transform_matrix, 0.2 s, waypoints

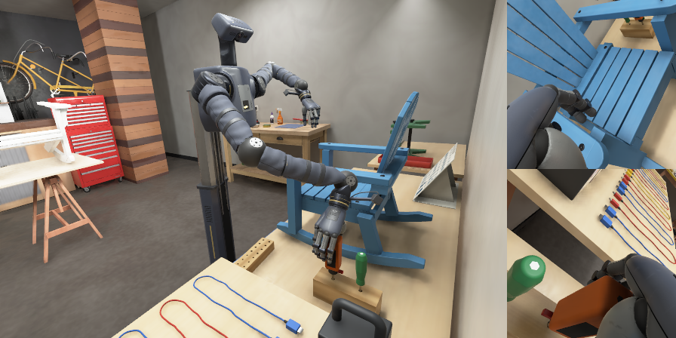R 538 -378 173, -6 -1 -100, -28 -96 2, 64, tips 15 7 125, 21 86 126, 4 86 125, -13 86 122, -28 88 110. L 351 275 474, 0 0 -100, -67 74 0, 73, tips 15 -3 125, 23 -90 126, 6 -91 125, -10 -40 66, -22 -40 59. Base. Camera 593 -1061 664, -38 87 -30, 92 38 -7
right matrix: 0.960 -0.275 -0.055 0.538 -0.276 -0.961 -0.008 -0.378 -0.051 0.023 -0.998 0.173; gripper: 0.064; thumb: 0.015 0.007 0.125; index: 0.021 0.086 0.126; middle: 0.004 0.086 0.125; ring: -0.013 0.086 0.122; little: -0.028 0.088 0.110
left matrix: -0.744 -0.668 0.000 0.351 -0.668 0.744 0.001 0.275 0.000 0.001 -1.000 0.474; gripper: 0.073; thumb: 0.015 -0.003 0.125; index: 0.023 -0.090 0.126; middle: 0.006 -0.091 0.125; ring: -0.010 -0.040 0.066; little: -0.022 -0.040 0.059
base: 0.000 0.000 0.000

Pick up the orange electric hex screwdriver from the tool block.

right matrix: 0.960 -0.275 -0.055 0.538 -0.276 -0.961 -0.008 -0.377 -0.051 0.023 -0.998 0.181; index: 0.020 0.086 0.126; little: -0.028 0.090 0.109
left thumb: 0.015 -0.002 0.125; ring: -0.010 -0.041 0.066; little: -0.021 -0.039 0.059
